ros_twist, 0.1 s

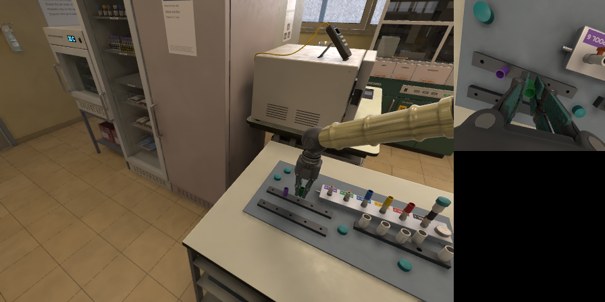R 772 -203 81, 1 0 -100, -37 -93 0, 14. Base. Camera 139 11 672, 82 11 -56, 13 -99 0

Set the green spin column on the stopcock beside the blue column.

twist: {linear: {x: 0.008, y: -0.143, z: 0.148}, angular: {x: 0.00, y: 0.00, z: 0.00}}
gripper: {position: 0.008}
cmd_vel: {linear: {x: 0.000, y: 0.000}, angular: {z: 0.00}}
